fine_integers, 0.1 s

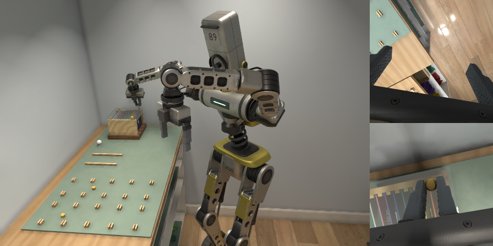R 107 -770 188, -30 -30 -91, -71 71 0, 16. L 500 197 431, 0 0 -100, 0 100 0, 110. Base. Camera 969 873 860, -55 -73 -41, -79 62 -4
10712,-76999,18812,10442,-25214,2268,1645,49979,19739,43064,-23,31410,-11,11000,0,0,0

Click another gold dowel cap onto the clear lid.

10593,-77082,18578,10449,-25206,2265,46,49981,19734,43057,-23,31411,-13,11000,27,7,3
